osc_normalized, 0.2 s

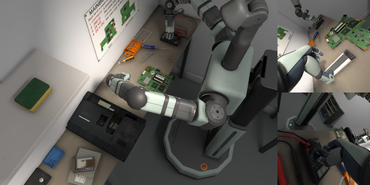R 394 -420 789, -1 1 -100, -31 95 1, 13, tips 10 23 104, 19 51 107, 3 46 101, -10 45 102. L 523 40 828, -1 0 -100, 5 100 0, 39, tips 12 -4 96, 13 -75 97, 5 -37 62, -9 -34 55. Base. Camera 181 649 1971, 20 -45 -87, -94 -34 -4

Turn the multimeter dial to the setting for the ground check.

[0.000, 0.000, 0.000, 0.000, 0.001, -0.179, 1.00, 0.000, 0.000, 0.000, 0.000, 0.000, 0.000, 0.000, 0.000, 0.000, 0.000, 0.000, 0.000, 0.000, 0.000, 0.000, 0.000, 0.000, 0.000, 0.05, 0.000, 0.000, 0.000, 0.000, 0.000, 0.000, 0.000, 0.000, 0.000, 0.000, 0.000, 0.000, 0.000, 0.000, 0.000]
